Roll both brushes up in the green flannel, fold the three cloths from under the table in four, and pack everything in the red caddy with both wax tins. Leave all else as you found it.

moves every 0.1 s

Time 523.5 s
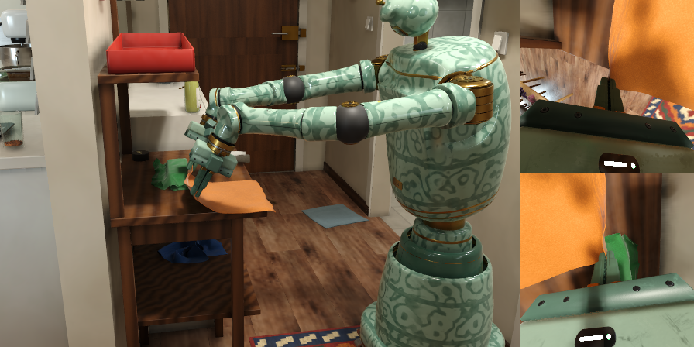C519 R446626631457587477414453483002e523579692 L457626575454588496587546517002e550573550

hold
hold
hold
R502498500 L502498500500500501500
R504496501 L504495500
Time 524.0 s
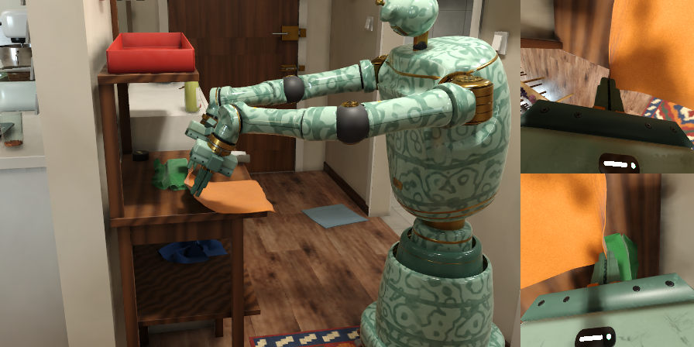C519 R446625631457587477414453483002e523579692 L457626575453588496587547517002e550573549

R506494502500500501500 L506493500500500502500
R507493502 L507492501
R507493502500500502500 L507493501500500502500e503491489
R507493502 L508493501e503491489
R508494502499500502500 L509493501499500502500
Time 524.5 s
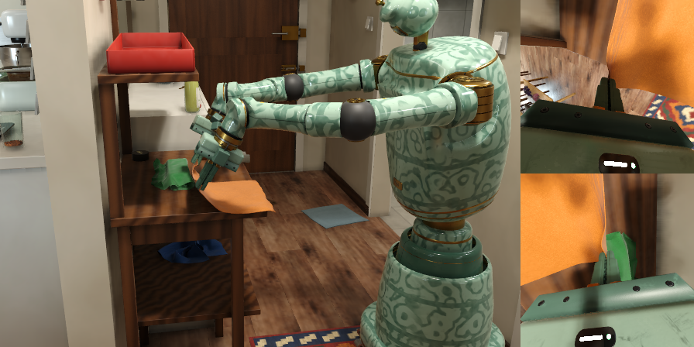C519 R450621632454586477415450483002e523578697 L461621575450587496585550517002e551570543

R510494502499500502500 L510494502499500503500
R511494502499500503500e501495515 L511494502499500504500
R512494503499500504500 L512493502499500504500
R512494503499500504500 L513493502499500504500
R514495503499500504500 L514495502499500504500
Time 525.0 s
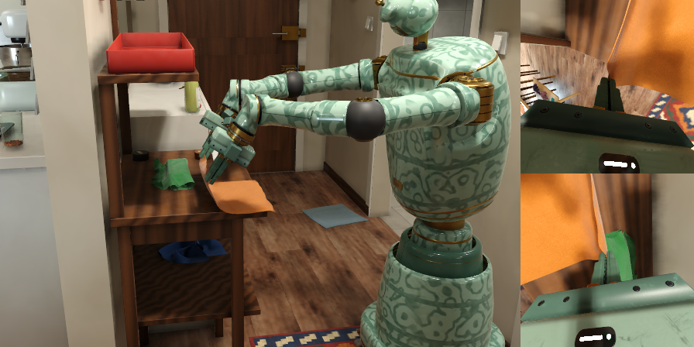C519 R455618633449583476418445484002e524577705 L467618576444583494581556516002e555568536

R514496503499500505500 L515496502499500504500
R515496503499500505500 L515496502499500505500
R515497503499500505500 L515497503499500505500
R515499503499500505500 L516500503499501506500
R515501504499500506500 L516502503499500506500
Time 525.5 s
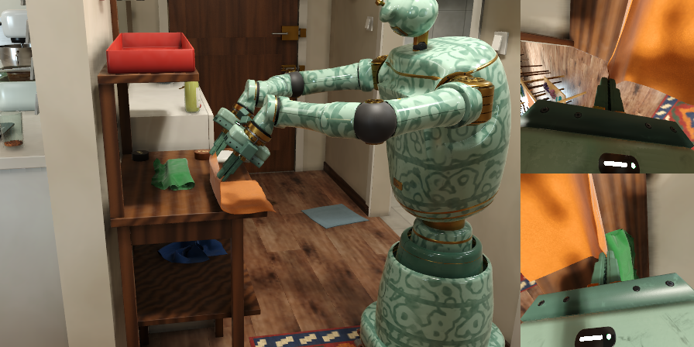C519 R463616634442577474424437485002e526578712 L474616578437577493576564514002e559568530

R515503503499500506500 L516503503499500507500
R516504503498500507500 L516504504498500507500
R516505503498500507500 L517505503498500507500
R516505503499500507500 L516506503499500508500
R515506504499500507500 L516507503499500508500
